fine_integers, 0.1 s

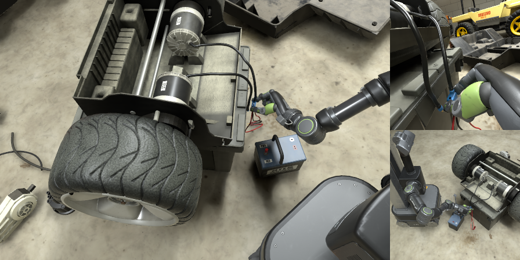R 524 -138 259, 68 47 -56, 63 -77 12, 8, tips 17 33 113, 19 64 112, 7 51 61, -12 48 55, -26 45 51. Camera 172 295 1119, 42 -23 -88, -63 -77 -10
52447,-13796,25862,-24210,-9493,-13380,814,1691,3301,11336,1892,6416,11242,674,5054,6139,-1181,4785,5489,-2587,4520,5119

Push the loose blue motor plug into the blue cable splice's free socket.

52529,-13470,25895,-24207,-9498,-13383,0,2119,5684,10340,2071,4927,10845,676,5063,6141,-1184,4746,5500,-2573,4522,5121
